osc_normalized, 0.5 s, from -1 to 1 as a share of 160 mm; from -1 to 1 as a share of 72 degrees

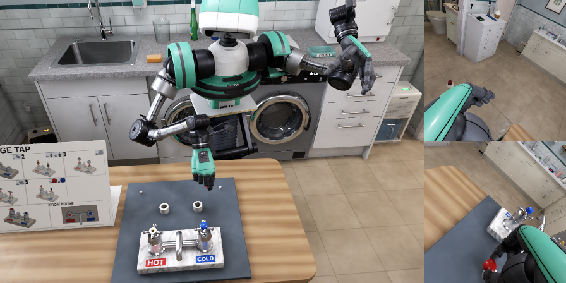R 472 -215 114, -1 0 -100, 99 -11 -1, 7, tips 16 31 125, 16 61 126, 7 44 63, -10 42 56, -22 41 51. L 525 191 480, 43 -65 -63, -72 -67 19, 96, tips 15 12 123, 21 -106 124, 4 -106 125, -13 -107 122, -28 -104 102. Base. Camera 1210 -414 923, -75 22 -63, 28 96 -1

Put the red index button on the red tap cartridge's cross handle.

[0.411, -0.632, 0.235, -0.002, -0.001, -0.363, 1.00, 0.000, 0.000, 0.000, 0.000, 0.000, 0.000, 0.000, 0.000, 0.000, 0.000, 0.000, 0.000, 0.000, 0.000, 0.000, 0.000, 0.000, 0.000, 0.000, 0.000, 0.000, -1.00, 0.000, 0.000, 0.000, 0.000, 0.000, 0.000, 0.000, 0.000, 0.000, 0.000, 0.000, 0.000, 0.000, 0.000, 0.000, 0.000, 0.000, 0.000]
